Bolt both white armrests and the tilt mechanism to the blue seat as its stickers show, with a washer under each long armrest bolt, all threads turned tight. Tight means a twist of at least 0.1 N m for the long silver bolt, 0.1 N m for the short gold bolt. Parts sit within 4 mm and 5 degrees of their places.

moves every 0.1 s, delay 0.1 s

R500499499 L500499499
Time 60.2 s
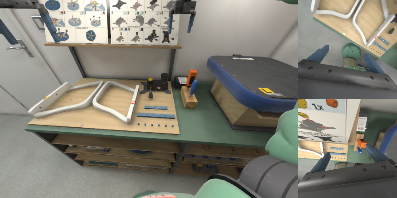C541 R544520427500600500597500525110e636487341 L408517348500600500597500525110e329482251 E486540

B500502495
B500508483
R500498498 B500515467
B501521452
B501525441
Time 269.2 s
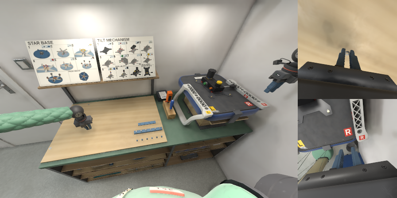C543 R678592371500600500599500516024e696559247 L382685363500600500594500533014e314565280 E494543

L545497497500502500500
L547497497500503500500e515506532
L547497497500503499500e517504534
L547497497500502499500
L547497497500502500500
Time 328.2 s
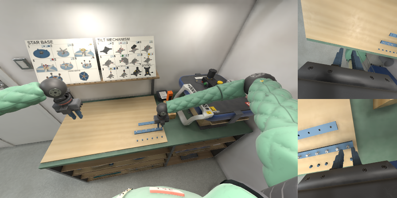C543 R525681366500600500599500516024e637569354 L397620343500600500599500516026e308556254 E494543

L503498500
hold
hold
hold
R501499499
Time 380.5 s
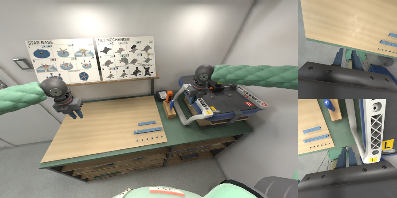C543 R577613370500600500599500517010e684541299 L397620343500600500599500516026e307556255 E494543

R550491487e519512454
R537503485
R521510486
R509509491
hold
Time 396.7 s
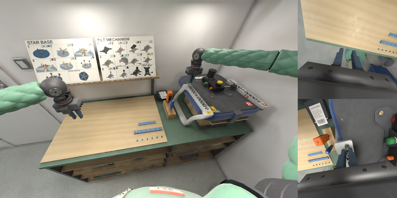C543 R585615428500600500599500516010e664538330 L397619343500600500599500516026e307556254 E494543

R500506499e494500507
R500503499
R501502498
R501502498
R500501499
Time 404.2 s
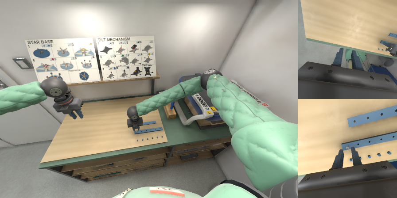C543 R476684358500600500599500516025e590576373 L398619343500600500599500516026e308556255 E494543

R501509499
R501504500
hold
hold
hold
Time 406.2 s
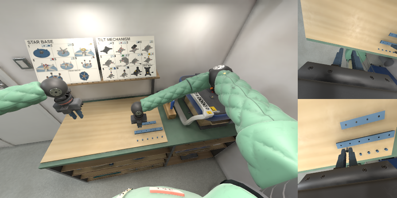C543 R488669362500600500599500516010e607563370 L398620343500600500599500516026e309556255 E494543

R547464514 Le501498505
R546465514
R546465515
R548468514
R548467514
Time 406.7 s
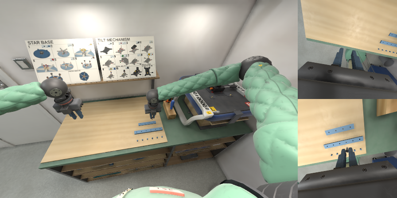C543 R513651370500600500599500516010e633549358 L398620343500600500599500516026e308556255 E494543

R550466515e541480471
R548468515e537482471
R548467515e537484469
R549467515
R549467515
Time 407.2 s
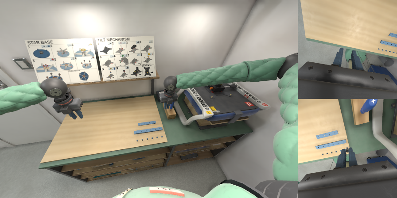C543 R538633379500600500599500517010e656540340 L397620343500600500599500516026e308555254 E494543

R550469515
R550469515e527493468
R550470515e524493469
R551471516e521496471
R551474516e520499472
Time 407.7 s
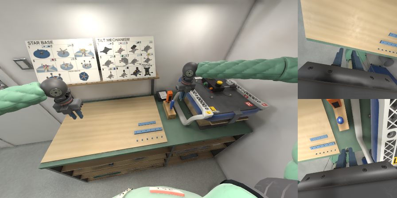C543 R565616388500600500599500517010e672536320 L397620343500600500599500516026e307555255 E494543

R551481516e516503476
R549490514e513506480
R538501511e508504487
R525509507
R512509503
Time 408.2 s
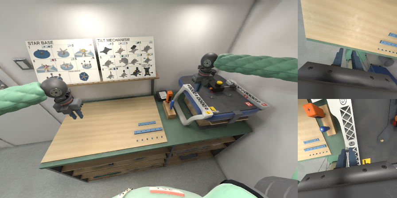C543 R589611396500600500599500516010e679539308 L397619343500600500599500516026e307556255 E494543

R503502500
hold
hold
hold
hold
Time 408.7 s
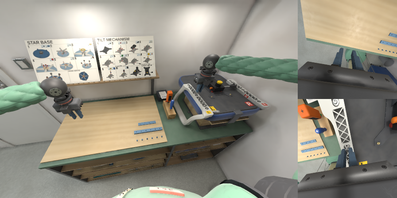C543 R591613396500600500599500516010e680539307 L397619343500600500599500516026e307555255 E494543

hold
R500499498
hold
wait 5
R499504499
R499508499
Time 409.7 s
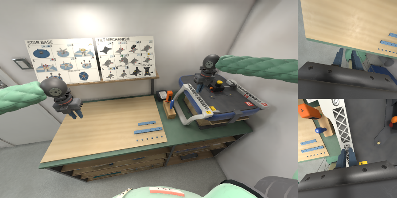C543 R591614396500600500599500516010e680539308 L397619343500600500599500516026e307556255 E494543

R499508499
R500506499
R500504499
R500503498
R500502498
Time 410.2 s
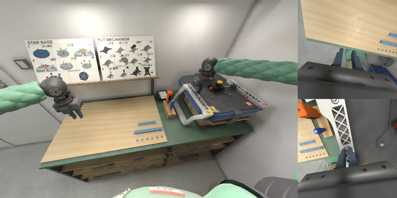C543 R590617396500600500599500516010e679540308 L397619343500600500599500516026e307555255 E494543

R500502499
hold
hold
hold
R501500499
R501501498
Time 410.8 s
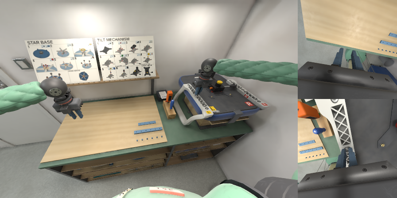C543 R590618396500600500599500516010e679541308 L397619343500600500599500516026e307555255 E494543

R501502498
R500503499
R500503499
R500502499
hold
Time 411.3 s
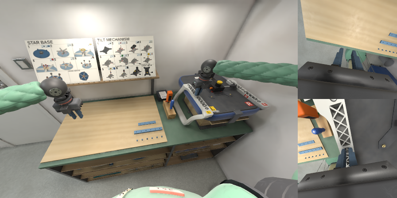C543 R591620396500600500599500516010e679541308 L397619343500600500599500516026e307555255 E494543

hold
hold
R500498499500500500510
R500499499500500500504
hold
hold
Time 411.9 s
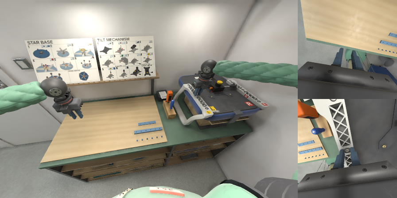C543 R591621396500600500599500516014e679541308 L397619343500600500599500516026e307555255 E494543

hold
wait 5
R497488500500500500540
R491478503500500500540
R477478511500500500540e483486526
R463484520500501500540
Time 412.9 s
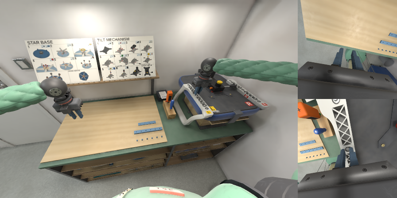C543 R588615397500600500599500516014e677538313 L397619343500600500599500516026e307556255 E494543

R453491526500501500540
R451500530500500500540
R453511532501500500540e457497552
R458520532501501500534e457501548
R464528532e457509545
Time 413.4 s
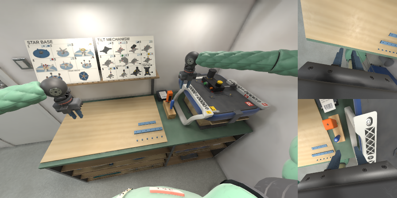C543 R564616413500600500599500515054e658535336 L397620343500600500599500516026e308555254 E494543

R470533532e461516539
R477532528e464516533
R482528522e470515526
R492515511e482510515
R499503503
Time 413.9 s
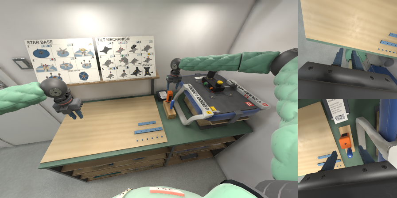C543 R549633427500600499599500515066e643541350 L397620343500600500599500516026e308555254 E494543

hold
hold
hold
hold
R502500500
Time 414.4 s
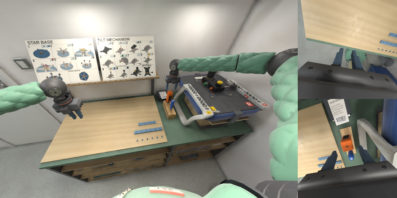C543 R549633428500600500599500515066e643541350 L397619343500600500599500516026e307555254 E494543

hold
R502499499
hold
hold
hold
R501517499
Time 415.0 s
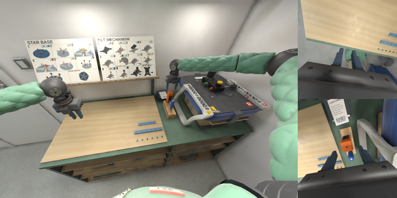C543 R549633428500600500599500515066e643541350 L397620343500600500599500516026e308555254 E494543

R500535500500499500500
R501542499e487521511
R501537499
R502530499
R501526498
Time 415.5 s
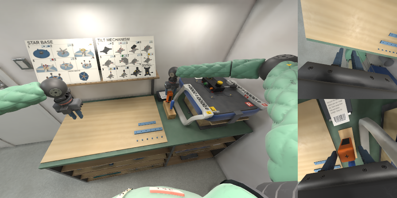C543 R549651428500600500599500516066e641550353 L397620343500600500599500516026e308556254 E494543

R501516499
R501510499
R501505499
hold
hold
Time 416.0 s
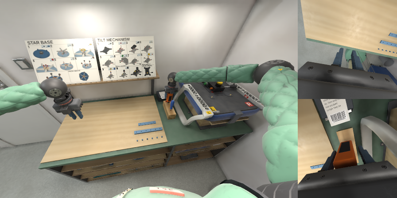C543 R549658428500600500599500516066e640553353 L397620343500600500599500516026e308556254 E494543

hold
hold
hold
R501498499
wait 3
R501499499500500500460
R501499499500500500460
R501499498500500500460
R501498499500500500460
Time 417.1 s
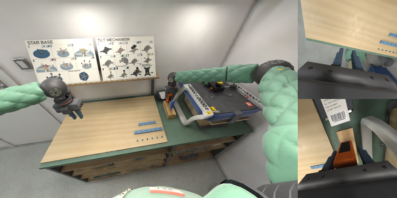C543 R549658428500600500599500516042e640553353 L397620343500600500599500516026e308556254 E494543

R501498499500500500460
R501498499500500500490
R501498499500500500490
R501498499500500500490
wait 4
R501483499e496493504
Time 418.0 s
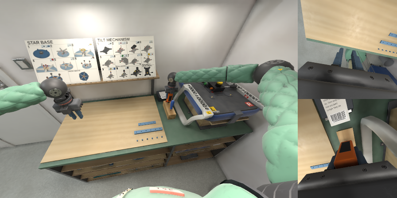C543 R549658428501600500599499516042e640553353 L397620343500600500599500516026e308556254 E494543

R501467499e498485501 Le501499507
R501457499e501484499
R502455497e502485498 Le501504507
R505451495e505481495
R510448491e511481490
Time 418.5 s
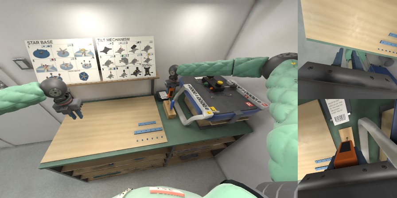C543 R550637427501600500599499516042e644542350 L397620342500600500599500516026e308555254 E494543

R515448484e515481486
R521448477e521482480
R523449472e523484477
R523451469e524487475
R522455466e523489474
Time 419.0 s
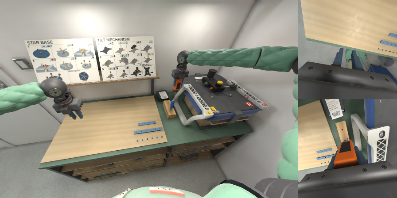C543 R560611415501600500599499516042e657533336 L397620343500600500599500516026e307555254 E494543

R522456463e523489472
R522457461e524492470
R522458459e523493469
R524461457e523496467
R525464457e523500466
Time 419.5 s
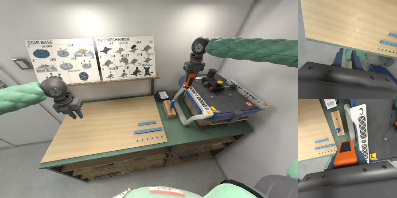C543 R572589395501600500599499516042e672528317 L397619343500600500599500516026e307555254 E494543

R528468455e525506462
R531475454499499500500e524509460
R535486454e524514456
R536495456
R534502461
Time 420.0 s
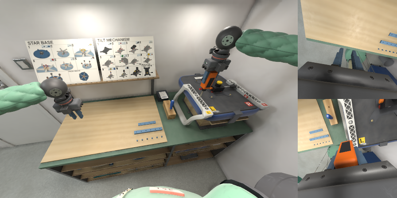C543 R589578371500600500599500517042e687535292 L397620343500600500599500516026e307555255 E494543

R528505469
R516504483
R505502494
hold
hold
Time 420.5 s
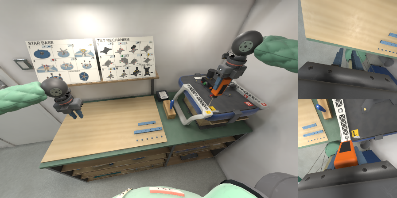C543 R596581364500600499599500517042e690541281 L397620344500600500599500516026e307555256 E494543

R499497498
hold
R500497497
R499497497
hold
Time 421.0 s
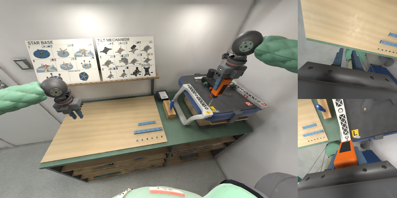C543 R596580363500600499599500517042e691541281 L397619344500600500599500516026e307555255 E494543

hold
hold
hold
hold
hold
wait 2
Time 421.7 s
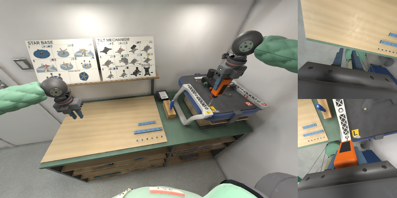C543 R596580363500600499599500517042e691541281 L397620344500600500599500516026e307555255 E494543

R499498500
hold
R500498499
hold
hold
hold
